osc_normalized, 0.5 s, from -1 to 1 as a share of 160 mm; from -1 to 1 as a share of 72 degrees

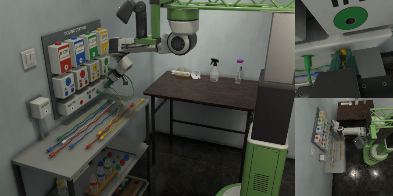R 941 -313 114, 67 0 -75, 0 -100 0, 14. Base. Camera -59 1290 842, 37 -84 -40, -92 -40 -2

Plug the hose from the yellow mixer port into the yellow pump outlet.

[-0.004, 0.001, 0.005, 0.000, 0.000, 0.000, 0.39, -0.002, 0.001, 0.000]
